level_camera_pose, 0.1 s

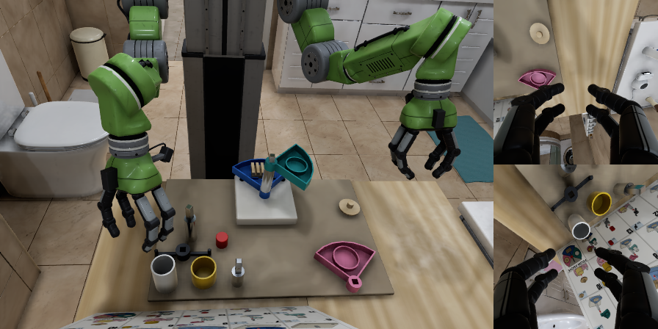R -158 499 344, 3 93 -36, 86 -21 -47, 60, tips 18 -38 147, 18 38 147, -18 38 147, -18 -38 147. L 385 448 490, 15 94 -31, 99 -17 -2, 35, tips 18 26 147, 18 -25 147, -18 -25 146, -18 25 146. Base. Camera 1497, 5 68 73, 100 -7 0
R461625336503593464586479453060t500500500i500500500m500500500r500500500 L596612372515594469599483498035t500500500i500500500m500500500r500500500 B500500500

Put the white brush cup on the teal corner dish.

R464627334504593463593483467060t500501499 Li500499500
